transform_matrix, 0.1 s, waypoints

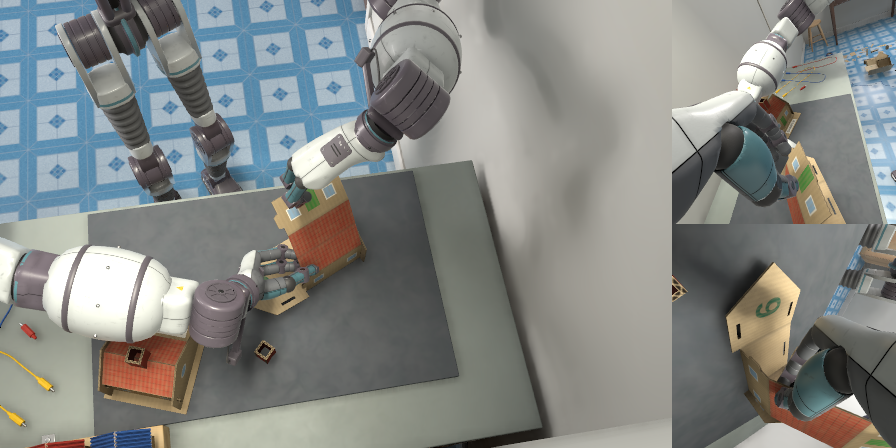R 656 49 957, 23 89 -39, -84 -2 -54, 0, tips 19 47 152, 25 65 153, 6 63 153. L 592 105 1172, -14 -2 -99, -3 100 -2, 30, tips 21 -32 153, 30 -83 154, 6 -83 154. Base. Camera 979 -133 2147, -29 22 -93, 53 85 3
right matrix: 0.492 -0.839 0.231 0.656 -0.455 -0.021 0.890 0.049 -0.742 -0.543 -0.392 0.957; gripper: 0.000; thumb: 0.019 0.047 0.152; index: 0.025 0.065 0.153; middle: 0.006 0.063 0.153
left matrix: -0.989 -0.029 -0.144 0.592 -0.026 0.999 -0.023 0.105 0.144 -0.019 -0.989 1.172; gripper: 0.030; thumb: 0.021 -0.032 0.153; index: 0.030 -0.083 0.154; middle: 0.006 -0.083 0.154
base: 0.000 0.000 0.000

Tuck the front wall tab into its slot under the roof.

right matrix: 0.488 -0.842 0.229 0.656 -0.453 -0.020 0.891 0.050 -0.746 -0.539 -0.391 0.955; thumb: 0.026 0.080 0.137; index: 0.029 0.045 0.144; middle: 0.007 0.055 0.148
left matrix: -0.989 -0.029 -0.143 0.593 -0.026 0.999 -0.023 0.105 0.144 -0.019 -0.989 1.162; thumb: 0.021 -0.033 0.154
